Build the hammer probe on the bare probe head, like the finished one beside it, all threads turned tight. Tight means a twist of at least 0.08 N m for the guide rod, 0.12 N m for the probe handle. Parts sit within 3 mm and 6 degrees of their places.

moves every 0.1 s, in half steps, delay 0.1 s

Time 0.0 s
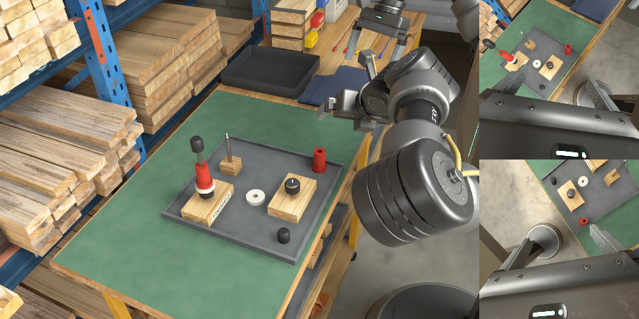C540 R570642500468590471436502577110e617585578 L548641448484573566597524498110e543588342

hold
R500496500 L500496500
R500486500e500486500 L500486500e500486500
R500474500e500472500 L500472500e500472500
R501460498e500460500 L500460500e500460500
R503450499e503456499 L503450499e503456499
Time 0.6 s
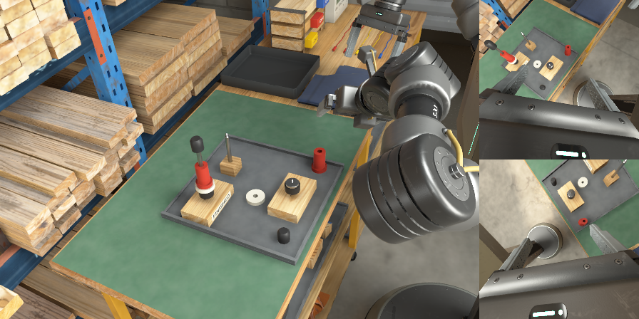C540 R570639500468590471436502577110e618582578 L548638448484573566597524498110e543586342

R502444501e504452498 L502446501e504454498
R500450500e503454499 L500450500e503454499
R500456500e500456500 L500456500e500456500
R500458500e497458501 L500458500e500458500
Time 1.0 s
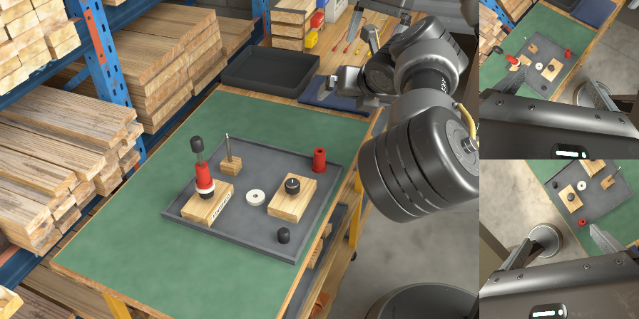C540 R570628500468590471436502577110e618573578 L548627448484573566597524498110e544576341

R500460500e497460501 L500462500e497458501
R500460500e499458502 L500460500e497458501
R500458500e500456500 L500458500e500456500
R500456500e500456500 L500456500e500456500
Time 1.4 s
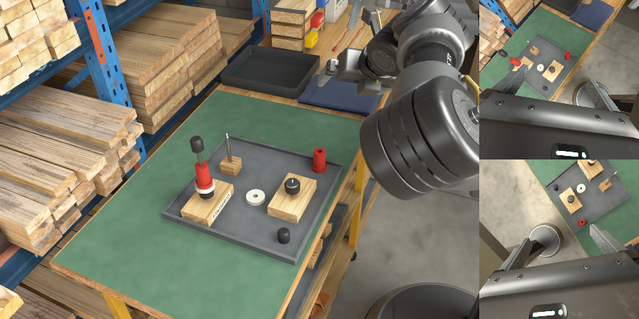C540 R570620500468590471436502577110e618565578 L548619448484573566597524497110e543568342

R500456500e500456500 L500456500e500456500
R500456500e500454500 L500456500e500456500
R500456500e500456500 L500456500e500456500
R500456500e500456500 L500456500e500456500
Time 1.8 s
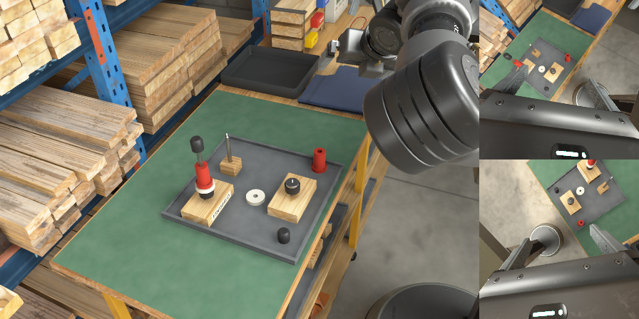C540 R570611500468590471436502577110e618556578 L548610448484573566597524498110e543559342

R500460500e497458501 L500460500e497458501
R500472500e496464502 L501472498e494464501
hold
R500498500 L500496500
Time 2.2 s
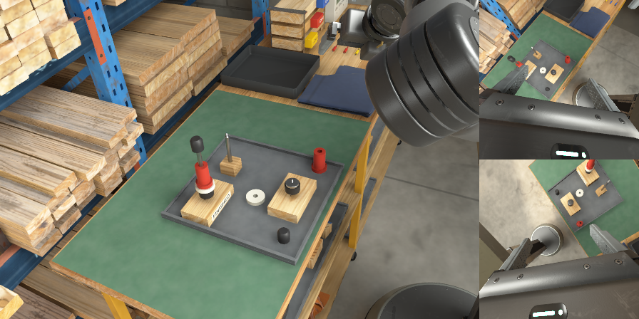C540 R570603500468590471436502577110e617547578 L548602448484573566597524498110e543550342

R500500500
hold
hold
hold
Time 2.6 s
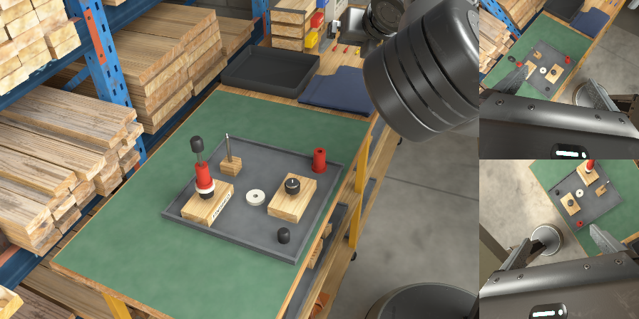C540 R570603500468590471436502577110e617546578 L548602448484573566597524498110e543550342

B500500506
L500500500 B500500520
Le507492497 B500500538
L499500494e513486494 B500500552
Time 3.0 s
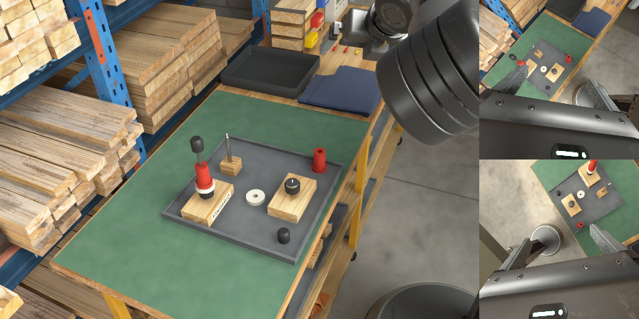C540 R568603498469590469433502575110e615546578 L548602445481573565597524501110e545550340

R498498492 Le515486495 B500500563
B500500571
Le510492499 B500500572
B500500569
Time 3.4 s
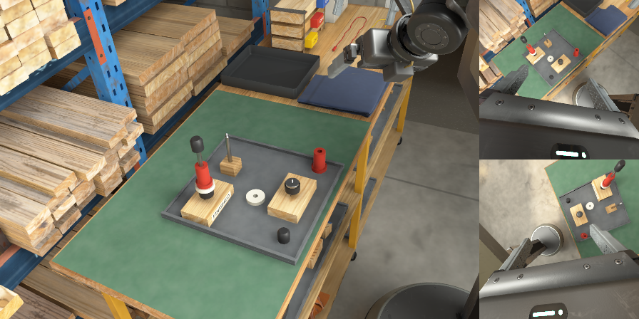C540 R559603481475590464421502561110e591546570 L549602425470573561595524519110e566547323

R501500503 B500500563
B500500551
R501500503 Le493506500 B500500538
B500500520
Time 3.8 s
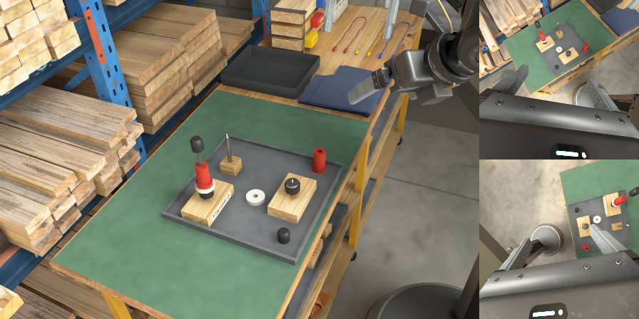C540 R553603466482590461412502547110e568546557 L553602409460573555591524535110e590547310

R500500504 Le488510500
L499500506e481518500
hold
hold
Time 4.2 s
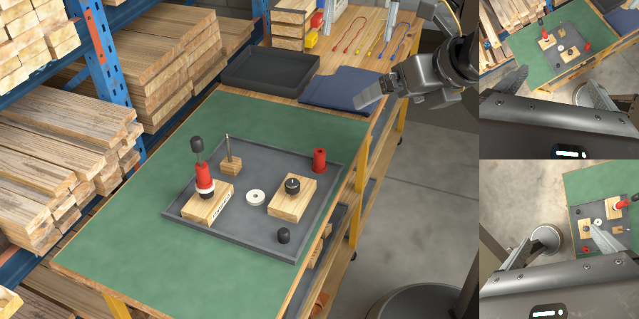C540 R553603464482590460411502545110e564546554 L554602407459573554590524537110e592549308

R501498498
hold
hold
hold
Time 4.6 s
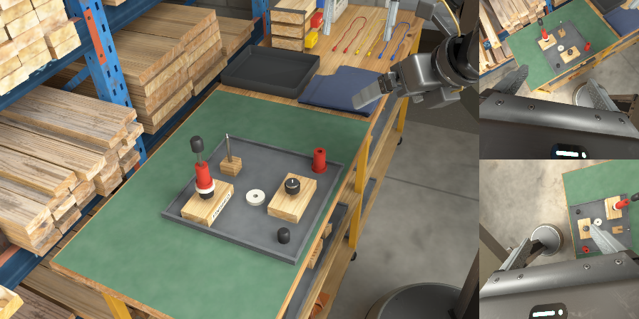C540 R553603464482590460411502545110e565547555 L554602407459573554590524537110e591550308

hold
R499500502
R491502499498506496500
R471508498495524490500
